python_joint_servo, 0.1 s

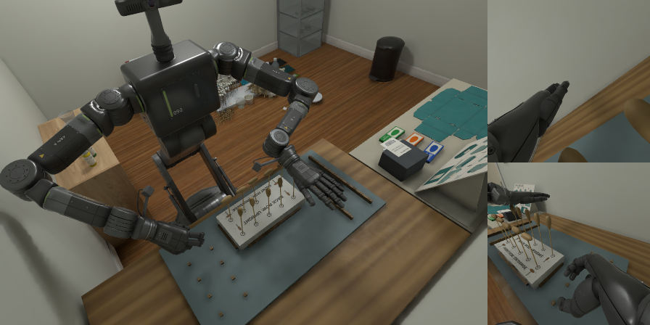R joints 72 74 -87 109 -71 33 -171, 429 -227 101, -19 54 -82, 94 34 0, 41, tips 15 19 125, 24 74 126, 7 75 126, -10 40 66, -21 39 59. L joints 66 34 -76 102 4 -68 76, 613 107 145, 52 1 -85, -85 1 -52, 29, tips 56 -104 74, 27 -143 97, 4 -153 102, -18 -145 97, -40 -123 85. Torso joints 304. Base. Camera 929 -308 878, -59 35 -72, 60 80 -10
right.servo_j([1.258, 1.290, -1.519, 1.895, -1.234, 0.579, -2.982])
right.gripper.move(0.041)
right.move_thumb(0.015, 0.019, 0.125)
right.move_index(0.024, 0.074, 0.126)
right.move_middle(0.007, 0.075, 0.126)
right.move_ring(-0.010, 0.040, 0.066)
right.move_little(-0.021, 0.039, 0.059)
left.servo_j([1.152, 0.585, -1.318, 1.773, 0.071, -1.190, 1.326])
left.gripper.move(0.029)
left.move_thumb(0.056, -0.104, 0.074)
left.move_index(0.027, -0.143, 0.097)
left.move_middle(0.004, -0.153, 0.102)
left.move_ring(-0.018, -0.145, 0.097)
left.move_little(-0.040, -0.123, 0.085)
torso.move(0.304)
base.move(0.000, 0.000, 0.000)

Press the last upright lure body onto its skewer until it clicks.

right.servo_j([1.261, 1.287, -1.519, 1.894, -1.236, 0.582, -2.977])
right.gripper.move(0.040)
left.servo_j([1.102, 0.587, -1.330, 1.752, -0.038, -1.149, 1.388])
left.move_thumb(0.056, -0.104, 0.075)
left.move_ring(-0.018, -0.145, 0.098)
left.move_little(-0.040, -0.123, 0.086)
